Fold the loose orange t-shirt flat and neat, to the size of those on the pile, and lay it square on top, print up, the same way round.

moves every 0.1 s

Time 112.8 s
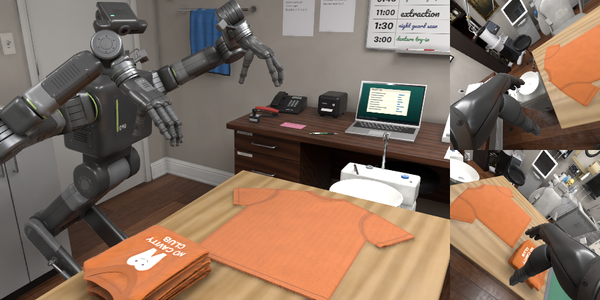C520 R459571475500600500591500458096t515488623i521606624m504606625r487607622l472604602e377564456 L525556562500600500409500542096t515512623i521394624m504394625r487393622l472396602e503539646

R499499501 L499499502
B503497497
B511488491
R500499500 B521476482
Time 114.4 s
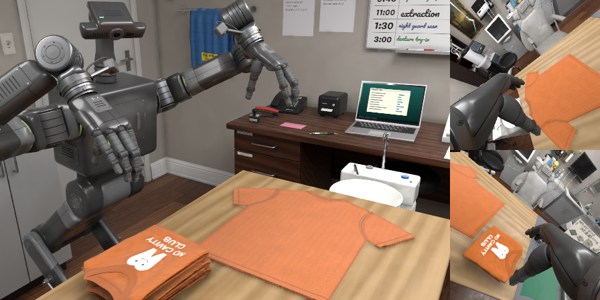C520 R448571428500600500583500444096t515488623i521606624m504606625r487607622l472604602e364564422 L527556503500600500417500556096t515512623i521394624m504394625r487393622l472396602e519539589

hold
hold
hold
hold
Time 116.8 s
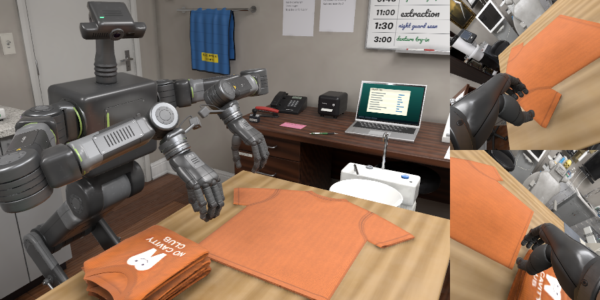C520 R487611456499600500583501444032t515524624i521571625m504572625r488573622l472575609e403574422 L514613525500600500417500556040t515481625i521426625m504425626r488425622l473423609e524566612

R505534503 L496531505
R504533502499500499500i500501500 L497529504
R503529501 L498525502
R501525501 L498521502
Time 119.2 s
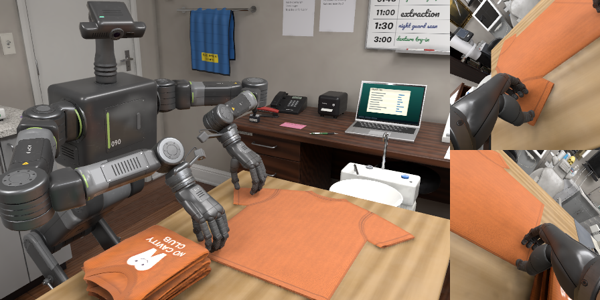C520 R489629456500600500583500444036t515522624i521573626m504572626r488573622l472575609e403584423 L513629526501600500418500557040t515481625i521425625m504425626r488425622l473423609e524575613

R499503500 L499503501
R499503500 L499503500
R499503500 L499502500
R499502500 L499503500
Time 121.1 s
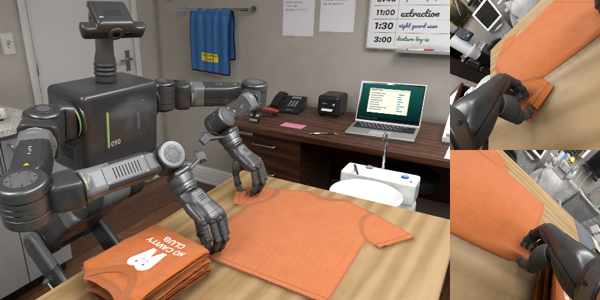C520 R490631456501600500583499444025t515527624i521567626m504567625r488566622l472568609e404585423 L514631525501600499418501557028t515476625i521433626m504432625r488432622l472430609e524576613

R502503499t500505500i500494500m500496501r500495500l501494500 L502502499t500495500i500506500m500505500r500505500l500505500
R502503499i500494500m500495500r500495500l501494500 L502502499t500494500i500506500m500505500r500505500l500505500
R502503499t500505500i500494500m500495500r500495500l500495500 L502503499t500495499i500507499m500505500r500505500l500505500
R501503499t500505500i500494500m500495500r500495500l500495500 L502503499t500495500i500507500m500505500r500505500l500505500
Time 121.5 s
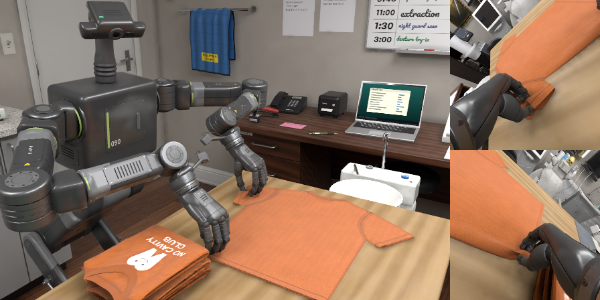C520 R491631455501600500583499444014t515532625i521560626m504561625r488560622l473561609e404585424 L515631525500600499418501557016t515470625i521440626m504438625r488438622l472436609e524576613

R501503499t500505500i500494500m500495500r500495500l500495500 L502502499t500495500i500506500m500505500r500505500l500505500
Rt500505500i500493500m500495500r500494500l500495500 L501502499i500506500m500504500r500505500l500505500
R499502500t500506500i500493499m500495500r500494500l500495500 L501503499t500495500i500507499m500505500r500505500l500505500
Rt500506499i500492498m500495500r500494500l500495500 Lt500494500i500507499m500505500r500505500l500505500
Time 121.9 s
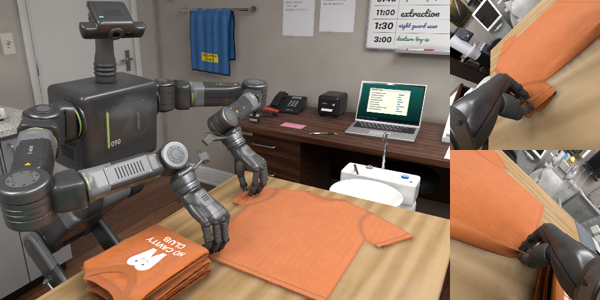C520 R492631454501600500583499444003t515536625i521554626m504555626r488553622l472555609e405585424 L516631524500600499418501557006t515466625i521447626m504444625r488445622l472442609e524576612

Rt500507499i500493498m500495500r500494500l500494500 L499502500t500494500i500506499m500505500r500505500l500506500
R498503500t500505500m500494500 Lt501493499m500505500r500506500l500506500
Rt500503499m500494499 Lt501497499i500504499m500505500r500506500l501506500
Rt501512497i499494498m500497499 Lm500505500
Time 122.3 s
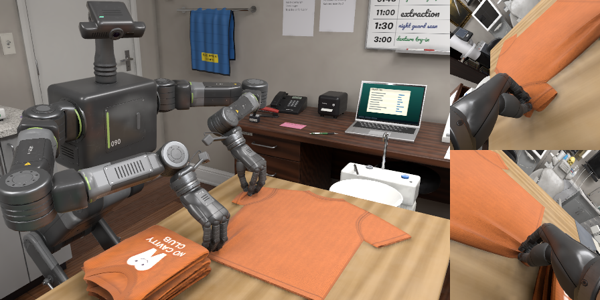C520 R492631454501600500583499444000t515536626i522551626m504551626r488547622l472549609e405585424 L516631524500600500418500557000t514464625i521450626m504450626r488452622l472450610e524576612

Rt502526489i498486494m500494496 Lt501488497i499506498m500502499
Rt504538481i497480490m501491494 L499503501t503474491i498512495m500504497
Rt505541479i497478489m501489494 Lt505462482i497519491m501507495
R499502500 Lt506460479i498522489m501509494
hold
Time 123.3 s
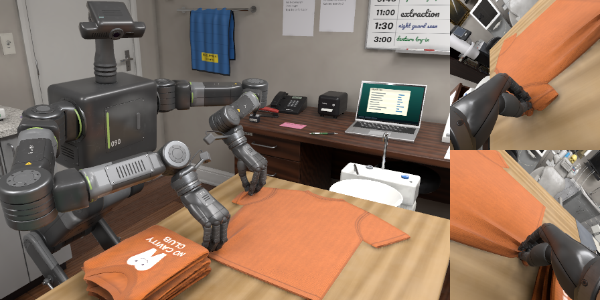C520 R492630454498600501583502444000t515540625i522552626m503550625r488547622l472549609e405585424 L517629523498600501418498557000t515462625i521449626m505450625r488453622l473451609e524576612

R503492497503500505500 L509480494503499504500
R504490497503500505500 L511477493504499505500
R505489497504500506500 L513476492504500506500
R506490496505500507500 L515476489504500507500
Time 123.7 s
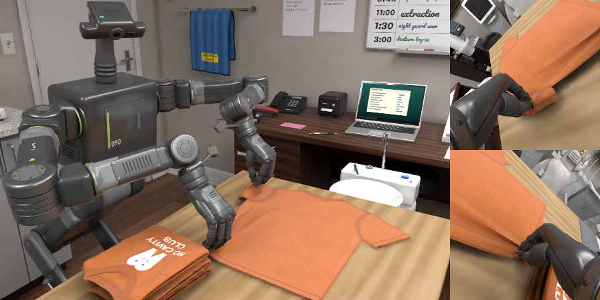C520 R493627453490599506582512444000t515540625i523552626m503550625r488547622l472549609e408582424 L522620520491599507418488556000t515462625i521449626m505450625r488454622l473451609e525571609

R507490495505500508500 L517477488505500508500
R508490495505500508500 L519477487505500508500
R507491494505500507500 L520479487505500507500
R507492495505500507500 L519481486504500506500
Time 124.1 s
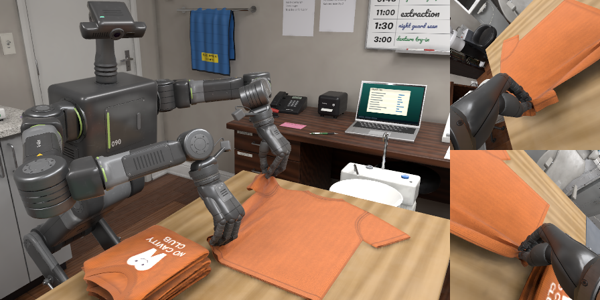C520 R496624451481597513580523445000t515540625i523552626m503550625r488547622l472549609e413579426 L528613516481597513419477555000t515462625i521449626m505450625r488454622l473451609e526567602

R507492494504500507500 L519482486504500506500e501490478
R507493496504500506500 L517485487504500506500e500490479
R506494496504500505500 L516488489504500505500
R505495497 L511492493
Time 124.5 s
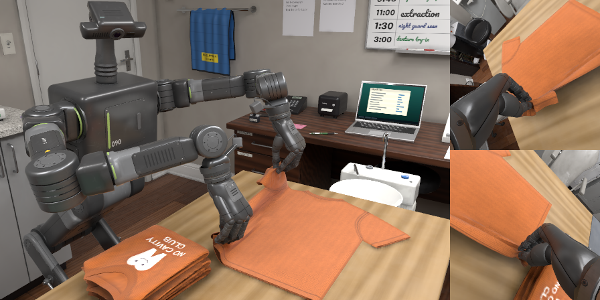C520 R499621449472594519578534447000t515540625i523552626m503550625r488547622l472549609e418577428 L535607510473594519422467553000t515461625i521449626m505450625r488454622l473451609e526563593

R502498499501500501500 L505496497
L501498500500500500500
hold
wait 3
R499500500
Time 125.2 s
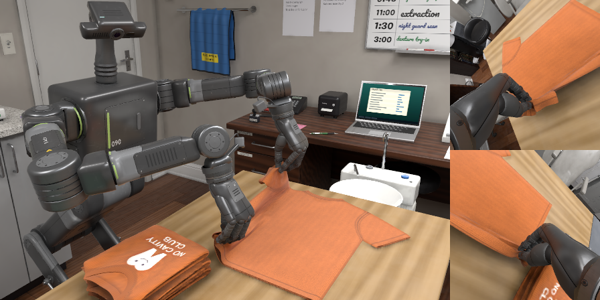C520 R500621449471594520578535447000t515540625i523552626m503550625r488547622l472549609e419577429 L537606510472594519422466553000t515461625i521449626m505450625r488454622l473451609e526563592

R499500499
hold
hold
hold
hold
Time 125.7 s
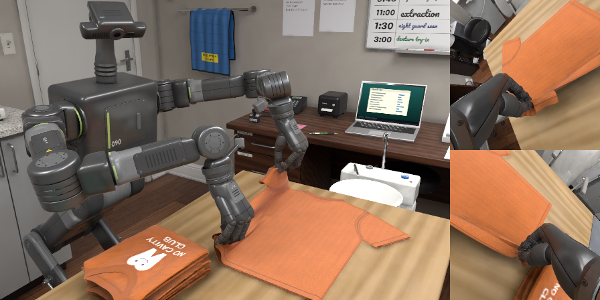C520 R500621449471594520578535447000t515540625i523552626m503550625r488547622l472549609e419577428 L537606510472594519422466553000t515461625i521449626m505450625r488454622l473451609e526563592

R500499500501500502500 L505501497501500502500
R502500499502500504500 L511503492502500503500
R504501498504500506500 L516505489503500505500
R504502497504500506500 L517507488504500505500
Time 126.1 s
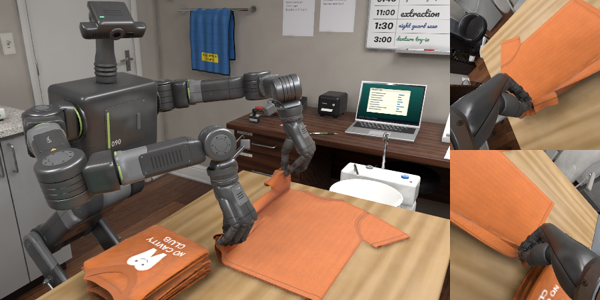C520 R501622448466591523575542449000t515540625i523552626m503550625r488547622l472549609e421577430 L542608506467592522424460552000t515461625i521449626m505450625r488454622l473451609e525564587

R503502498505500507500 L519510487504500506500
R501503499505500507500 L519512487504500506500
R500503500504500507500 L518513488504500507500
R500503500504500506500 L517515488504500506500
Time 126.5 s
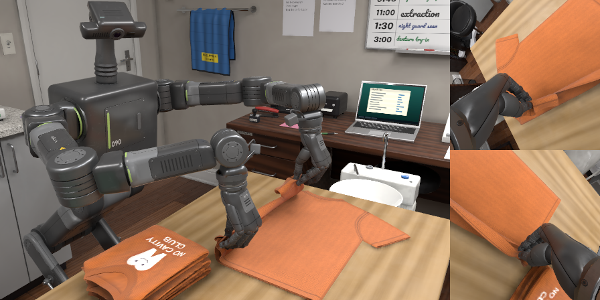C520 R501623448457586529571552452000t515540625i523552626m503550625r488547622l472549609e426577433 L549613501458586528429450549000t515461625i521449626m505449625r488454622l473451609e524566575

R500503500503500505500 L515517489504500505500
R500504500503500504500 L514519491504500505500
R499504501503500504500 L512520492504500505500
R499504500503500504500 L511520493503500504500
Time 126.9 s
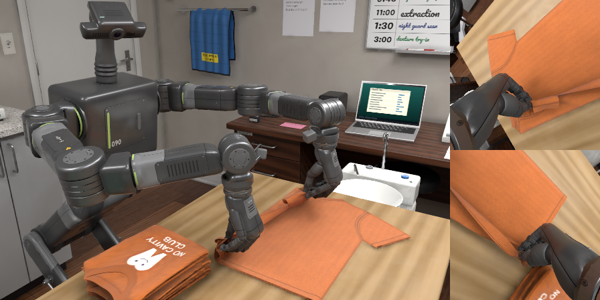C520 R501625448452581533567558454000t515540625i523552626m503550625r488547622l472549609e429578435 L555621497452581533433442546000t515461625i521449626m505449625r488454622l473451609e519570560

R499503500502500504500 L508516495502500503500
R499502501501500503500 L505514497502499502500
R499501501501500502500 L502509499501499501500
L500504501501500500500
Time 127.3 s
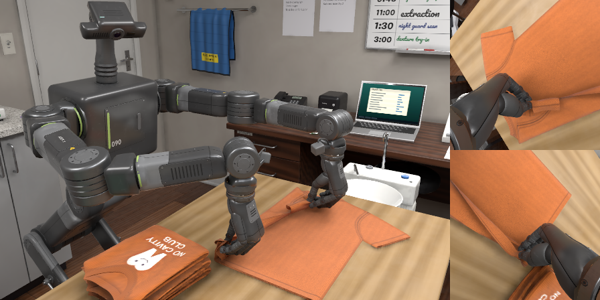C520 R501626448449579534565562456000t515540625i523552626m503550625r488547622l472549609e431578436 L557626495449579534435439544000t515461625i521449626m505449625r488454622l473451609e511572546

L499500503
hold
hold
hold
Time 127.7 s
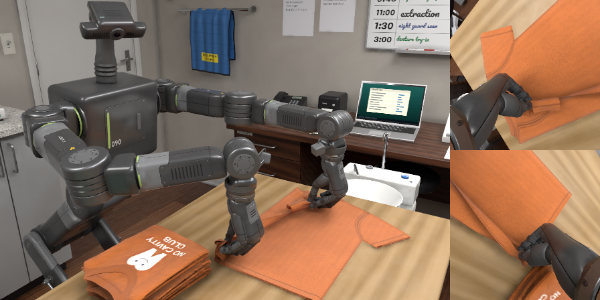C520 R501626448449579535565562456000t515540625i523552626m503550625r488547622l472549609e431578436 L557626496449579535435438544000t515461625i521449626m505449625r488454622l473451609e509572544

hold
R499498501
R499498502
hold
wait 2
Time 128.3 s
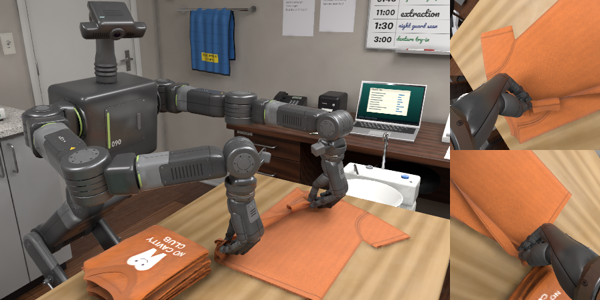C520 R501626448449579535565562456000t515540625i523552626m503550625r488547622l472549609e431578436 L557626496449579535435438544000t515461625i521449626m505449625r488454622l473451609e509572544

R500498500498500498500t504534482i496480491m501493496r500502500l500502500 L500499500498500498500t505465482i497520490m499508495r500498500l499498500
R501498499497500495500t502515492i498495497m501505499r500507500l498509501 L501498500497500496500t502484492i499505497m499496498r500493500l496490501
R502498499496500494500t500489499i499515501m501518501r499520502l499521501 L501498502496500494500t501509499i499485500m499483500r499477501l498481501
R502498500496500494500t500478500i500521499m501523501r499528501l500522500 L500498502496500494500t500520500i500480500m501478501r499475500l500479500
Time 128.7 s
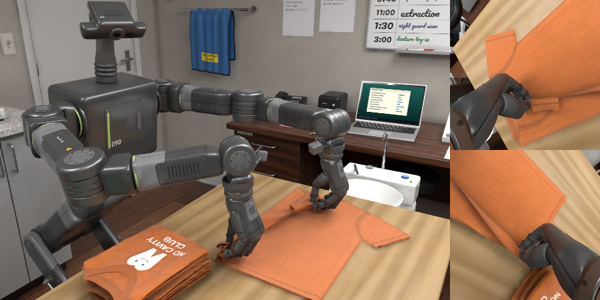C520 R502626447454583531568556453006t515539623i522559626m504560625r487560623l470563611e429578435 L558626495454583532431444547005t515461623i521443626m504440625r487440623l470438611e515572552

R502498500496500494500t500474501i498520499m500519500r500521500 L500498501495500494500t501525501i499480500m501482501r500481500l502482499
R501498499496500494500t500484501i499512499m500510500r501509498l501508499 L500498499495500495500t500516501i500486499m500490500r501491499
R501498498496500494500t500495500r501502498l501506499 L501498499496500495500t500505500i499494499r501496499l501494499e506497513
R502498499496500494500r500500499 L501498499496500494500i500498500
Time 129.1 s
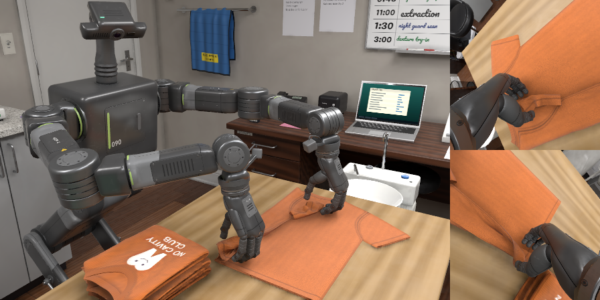C520 R503626446461588526573547450042t515518624i521575626m504575625r488574621l472576609e426578433 L559626494461588527427453550041t515481624i521425625m504426625r488426621l472424609e519572561

R502498499496500494500t500501500l501502500 L501497499496500494500r500499500
R502498499496500494500t500501500i500499500 L501497499495500494500
R501498499496500494500 L501498499496500494500i500501500
R501498499496500494500 L502498500496500494500
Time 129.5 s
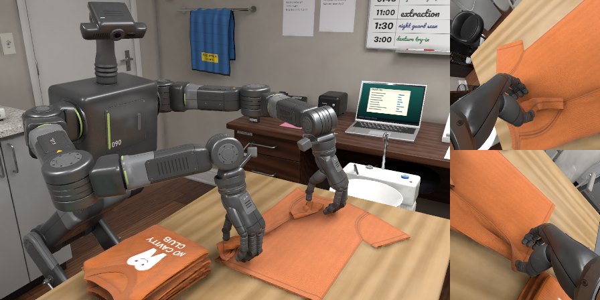C520 R505625446468592521576538448040t515519624i521574626m504575625r487575621l473577609e424578431 L560626494469592522424462552040t515481624i521425626m504425625r488425622l472423609e522571567

R501498499496500494500 L501498499496500495500
R501498499497500494500 L502498500496500495500
R501499499498500496500
R500499500 L500499501499500498500
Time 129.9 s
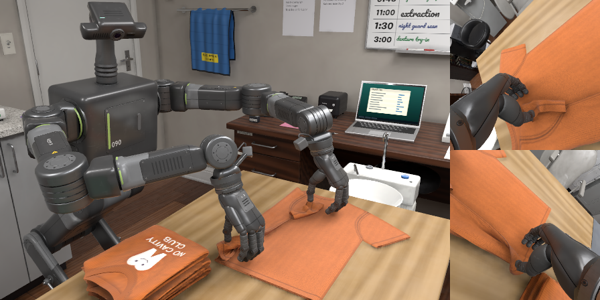C520 R506625445475595518579531447040t515519624i521574626m504575625r487575621l473577609e421579430 L561625493474595518422468554040t515481624i521426625m504425625r488425622l472423609e523572571

L499499500
hold
hold
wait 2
L498498502
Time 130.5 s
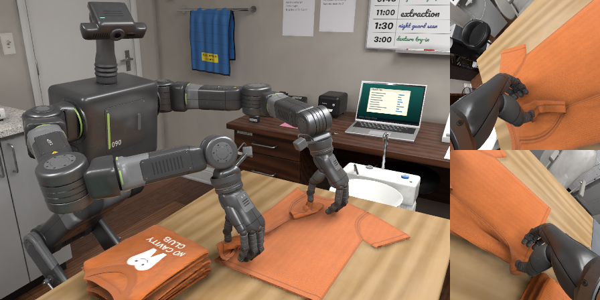C520 R506625445474595518579531447040t515519624i521574626m504575625r487575621l473577609e421579430 L561626493474595517422469554040t515481624i521426625m504425625r488425622l472423609e523572571

hold
hold
hold
R498495501498501497500t500497500i500503500m500502500r500503500l500503500 L498496500498500497500t500503500i500497500m500497500r500497500l500497500
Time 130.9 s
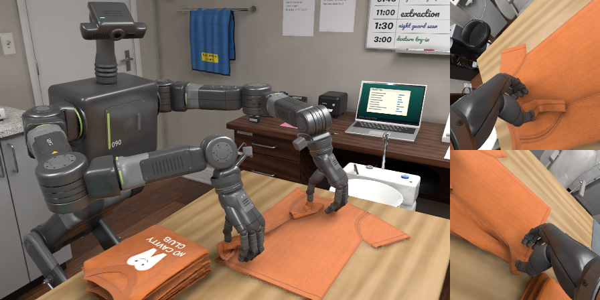C520 R506625445474595518579531447040t515519624i521574626m504575625r487575621l473577609e421579430 L561625493474595517422469554040t515481624i521426625m504425625r488425622l472423609e523571571

R496492502496501494500t500492500i500509500m500508500r500509500l500507500 L496492501496500494500t500509500i500491500m500492500r500491500l501494500
R493489504494500491500t500490500i500510500m500509500r500510500l500509500 L494489502494500492500t500510500i500490500m500491500r500491500l500491500
R491489505493500490500t500493500 L493489502493500490500t500507500i500493500
R491490505492500489500l500504500 L491491502492500489500l500496500
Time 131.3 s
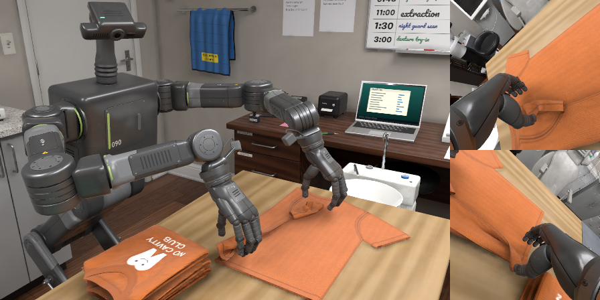C520 R504622446487599509581516444059t515510624i521584626m504583625r487585621l473586609e416578427 L560622493487599509419484556059t515490624i521416626m504416625r488416622l472414609e525570578

R491493505492500489500 L490493502492500488500r500499500
R489496506491500488500 L490495502492500488500e502498521
R488499506491500488500 L489498502491500487500e502499519
R488500506492500488500 L488500503492500488500
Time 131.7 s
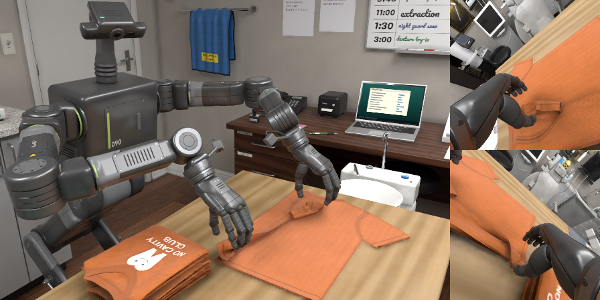C520 R500621447503600497582495443059t515510624i521584626m504584625r487585621l472587610e409579424 L556621493504600497418505556060t515491624i521416626m504416625r488415622l473413609e526569587

R488502506493500489500 L487502503492500489500
R490502505493500490500 L489501503493500491500
R491503505494500492500 L490502502494500492500
R494501503497500495500
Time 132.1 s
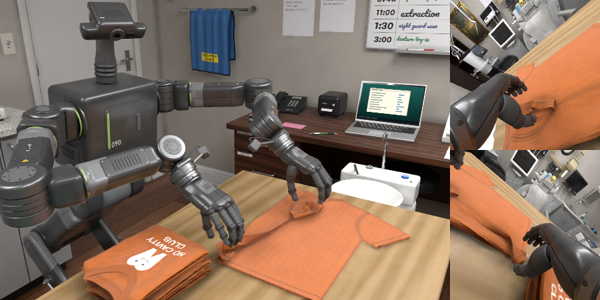C520 R497622449516598488581480444059t515510624i521584626m504584625r487585621l472587610e404582423 L552622494516598488419520555060t515491624i521416626m504416625r488415622l473413609e526572592

L497501501
R499499501
hold
hold
R500504501 L500503500
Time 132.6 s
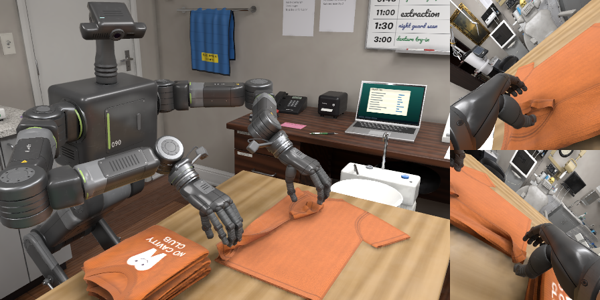C520 R497622449517598488580479444059t515510624i521584626m504584625r487585621l472587610e403583423 L552622494517598488419520555060t515491624i521416626m504416625r488415622l473413609e526572593

R500508501 L500506500
R501511501500499500500 L500509499
R501508501 L501507499
R501506500 L502505498500500499500
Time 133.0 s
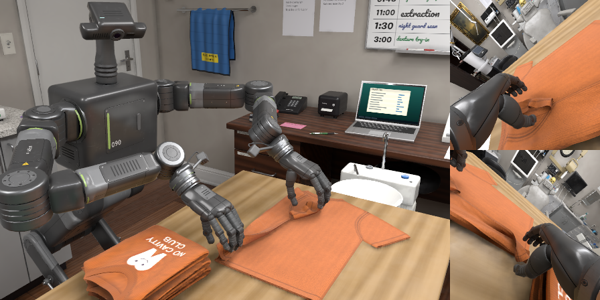C520 R497625449517598488581479445059t515510624i521584626m504584625r487585621l472587610e403584423 L553625493517598488419520555060t515491624i521416626m504416625r488415622l473413609e526574592

R501503500 L502503498
R502500499 L503501497
R503497498 L505499496
R505495496 L506498495
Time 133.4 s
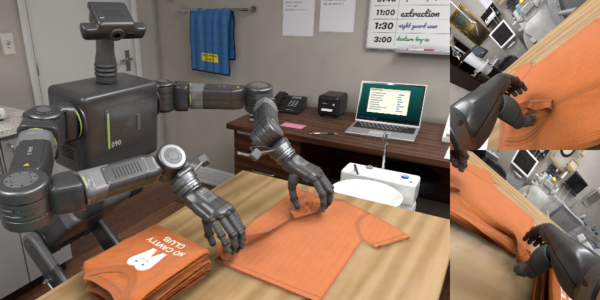C520 R498627448517598488581479445059t515510624i521584626m504584625r487585621l472587610e404585423 L555626492517598488419521555060t515491624i521416626m504416625r488415622l473413609e526575591

R506494495 L508499494
R506494495 L509499494
R507495494 L509499494e499497491
R508496494 L509499494
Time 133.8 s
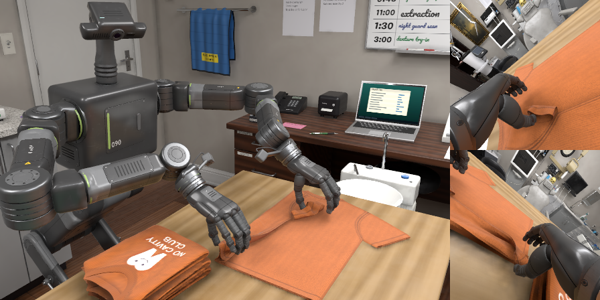C520 R501625446517598488581479445059t515510624i521584626m504584625r487585621l472587610e405584423 L558626489517598488419521555060t515491624i521416626m504416625r488415622l473413609e526575588

R508497493 L509498494
R508499492 L509499494
R510499491 L509499493
R510499492 L510499494
